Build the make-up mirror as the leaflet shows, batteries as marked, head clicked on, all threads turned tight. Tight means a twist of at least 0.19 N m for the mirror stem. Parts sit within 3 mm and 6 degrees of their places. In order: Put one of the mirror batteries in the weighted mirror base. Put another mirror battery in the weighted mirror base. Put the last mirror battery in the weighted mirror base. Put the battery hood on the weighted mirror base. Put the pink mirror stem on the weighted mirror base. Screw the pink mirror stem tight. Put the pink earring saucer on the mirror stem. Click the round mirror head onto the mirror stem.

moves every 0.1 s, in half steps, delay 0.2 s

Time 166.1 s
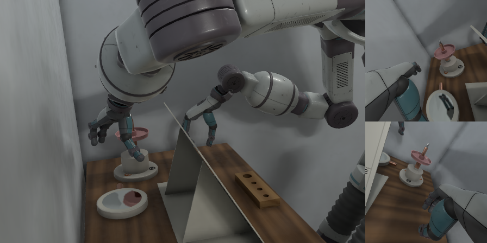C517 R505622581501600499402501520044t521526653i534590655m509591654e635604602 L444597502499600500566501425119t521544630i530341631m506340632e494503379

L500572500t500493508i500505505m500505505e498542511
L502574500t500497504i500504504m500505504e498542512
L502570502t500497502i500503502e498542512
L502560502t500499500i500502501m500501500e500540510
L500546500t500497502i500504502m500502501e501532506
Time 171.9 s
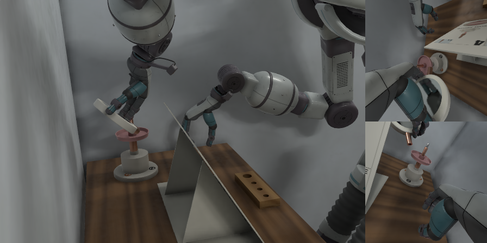C517 R505622581501600499402501520044t521526653i534590655m509591654e635604602 L443575525434570473492457410119t522519649i530364650m506364652e479470419

L516440566471538545500
L517446566471538545500
L516460566470536543500e494500568
L514472561474532541500e483542545
L509498547479526534500e473574524
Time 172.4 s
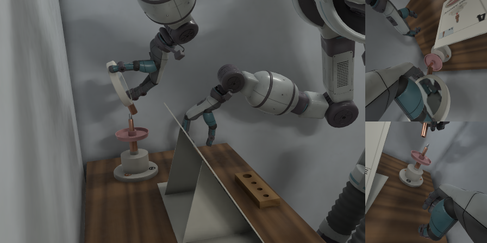C517 R505622581501600499402501520044t521526653i534590655m509591654e636604602 L446554545404527492486427433119t522518649i530363650m506364652e480454443

L505508532486520527500e478572514
L504524515492510513500e483562507
L503518506497504507500e490540500
Lt497471504i499530507m501518503e498514500
L502504500
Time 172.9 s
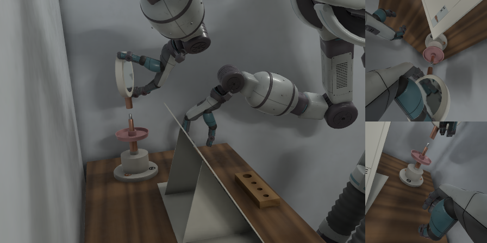C517 R505622581501600499402502520044t521526653i534590655m509591654e635605602 L448552557400501510494414449119t522518649i530363650m506364652e475469450

hold
hold
hold
hold
hold
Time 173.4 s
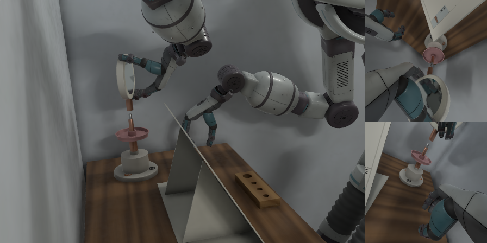C517 R505622581501600499402501520044t521526653i534590655m509591654e636604602 L449554557401500510495414449119t521518649i531364650m506364652e475471450

L502502498498502502500e497512492
L503504495499506504500t497472504i499531507m500519502e493528481
L503508495e493534481
L501510496500502502500e494534487
L500512500e498524498
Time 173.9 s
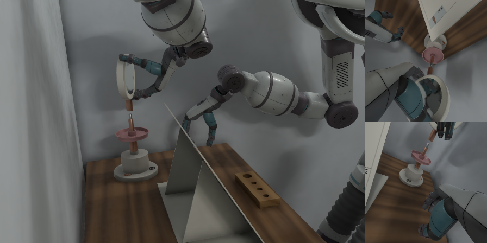C517 R506622581501600499402502520044t521526653i534590655m509591654e636604602 L449554557401498513495413450119t521519649i531364650m506364652e474473449

L502522500e496522503
L500518502
L500522500t499472504
L500510500
L500508498
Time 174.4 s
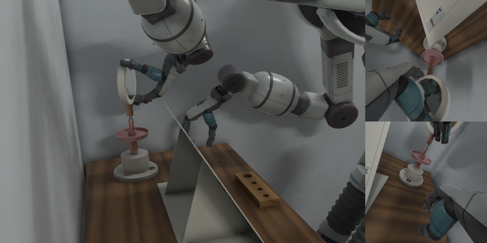C517 R505622581501600499402501520044t521526653i534590655m509591654e635605602 L449558557401498513495414450119t520519649i531365651m506365652e473480447

L498510498
L498512500
L500514500
L500514500
L498514500
